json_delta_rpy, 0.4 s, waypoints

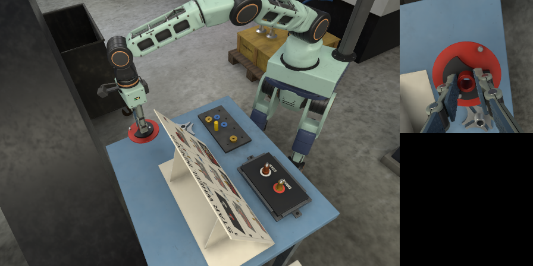R 621 -319 1010, 4 -2 -100, -37 -93 0, 25. Base. Camera 961 246 1655, -49 -43 -76, -59 80 -7

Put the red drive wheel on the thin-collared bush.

{"arm": {"position": {"x": -72.9, "y": 36.0, "z": 41.9}, "rotation": {"roll": -0.6, "pitch": 1.3, "yaw": 30.1}, "grip": 0.00}, "base": {"forward": 0.0, "left": -0.1, "turn_left": 0.0}}
